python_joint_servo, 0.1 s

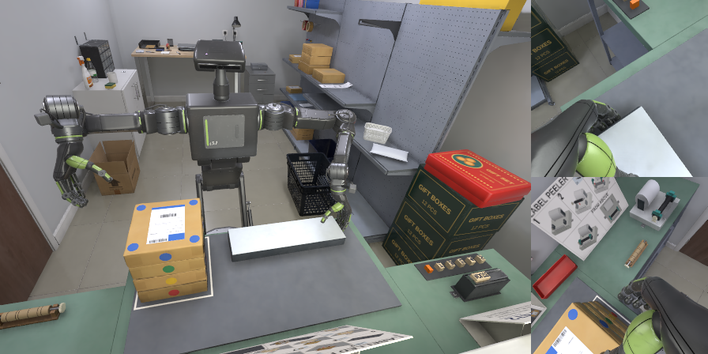R joints 103 83 -72 106 -87 94 -66, 442 -387 1154, 34 65 -68, 28 -76 -59, 80, tips 15 -1 124, 21 94 125, 4 95 125, -13 95 121, -27 96 107. L joints 86 83 -105 113 -112 63 -52, 421 390 867, 23 -52 -82, -14 -85 51, 83, tips 15 0 124, 21 -97 125, 4 -97 125, -13 -96 122, -28 -96 107. Torso joints 418. Base. Camera 1087 -100 1612, -79 23 -57, 24 97 6
right.servo_j([1.804, 1.440, -1.262, 1.850, -1.516, 1.642, -1.151])
right.gripper.move(0.080)
right.move_thumb(0.015, -0.001, 0.124)
right.move_index(0.021, 0.094, 0.125)
right.move_middle(0.004, 0.095, 0.125)
right.move_ring(-0.013, 0.095, 0.121)
right.move_little(-0.027, 0.096, 0.107)
left.servo_j([1.501, 1.443, -1.836, 1.971, -1.963, 1.097, -0.910])
left.gripper.move(0.083)
left.move_thumb(0.015, 0.000, 0.124)
left.move_index(0.021, -0.097, 0.125)
left.move_middle(0.004, -0.097, 0.125)
left.move_ring(-0.013, -0.096, 0.122)
left.move_little(-0.028, -0.096, 0.107)
torso.move(0.418)
base.move(0.000, 0.000, 0.000)

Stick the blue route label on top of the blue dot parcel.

right.servo_j([1.797, 1.447, -1.267, 1.853, -1.517, 1.630, -1.155])
right.move_thumb(0.015, -0.001, 0.125)
left.servo_j([1.521, 1.396, -1.873, 2.005, -1.991, 1.103, -0.826])
left.gripper.move(0.080)
left.move_thumb(0.015, 0.000, 0.125)
left.move_index(0.021, -0.095, 0.126)
left.move_middle(0.004, -0.094, 0.126)
left.move_ring(-0.013, -0.095, 0.122)
torso.move(0.421)
base.move(0.000, 0.000, 0.001)
